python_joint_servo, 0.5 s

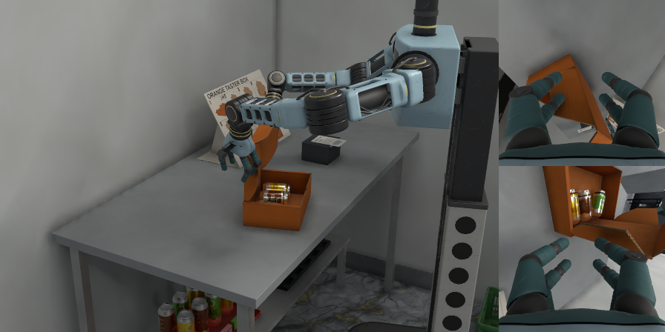R joints 37 39 -35 72 97 -80 -81, 526 -184 171, 0 74 -67, 0 67 74, 35, tips 19 -25 131, 19 25 131, -19 25 131, -19 -25 131. L joints 82 50 -95 91 -85 60 13, 538 177 204, 13 -34 -93, 89 -38 26, 55, tips 19 36 131, 19 -35 131, -19 -35 131, -19 36 131. Torso joints 795. Base. Camera 127 1829 922, 21 -90 -38, -98 -22 0
right.servo_j([0.646, 0.685, -0.617, 1.259, 1.684, -1.395, -1.412])
right.gripper.move(0.035)
right.move_thumb(0.019, -0.025, 0.131)
right.move_index(0.019, 0.025, 0.131)
right.move_middle(-0.019, 0.025, 0.131)
right.move_ring(-0.019, -0.025, 0.131)
left.servo_j([1.429, 0.880, -1.660, 1.594, -1.477, 1.044, 0.223])
left.gripper.move(0.055)
left.move_thumb(0.019, 0.036, 0.131)
left.move_index(0.019, -0.035, 0.131)
left.move_middle(-0.019, -0.035, 0.131)
left.move_ring(-0.019, 0.036, 0.131)
torso.move(0.795)
base.move(0.000, 0.000, 0.000)

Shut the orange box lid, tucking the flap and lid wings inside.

right.servo_j([0.427, 0.765, -0.573, 1.594, 1.640, -1.155, -1.169])
right.move_thumb(0.019, -0.026, 0.131)
right.move_index(0.019, 0.026, 0.131)
right.move_middle(-0.019, 0.026, 0.131)
left.servo_j([1.432, 0.868, -1.684, 1.749, -1.578, 1.015, 0.428])
left.move_index(0.019, -0.036, 0.131)
left.move_middle(-0.019, -0.036, 0.131)
base.move(0.000, 0.000, -0.001)
